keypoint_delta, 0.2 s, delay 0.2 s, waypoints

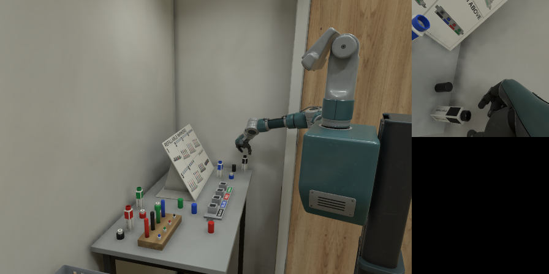R 228 497 1533, 35 87 35, -72 1 70, 25, tips 15 19 125, 15 74 125, 6 44 74, -10 40 66, -22 39 60. Base. Camera 617, 0 26 97, 100 -1 0

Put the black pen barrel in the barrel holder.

R499540500502501497495501503t500500500i500500500m500500501r501500500l500500500 B500500500
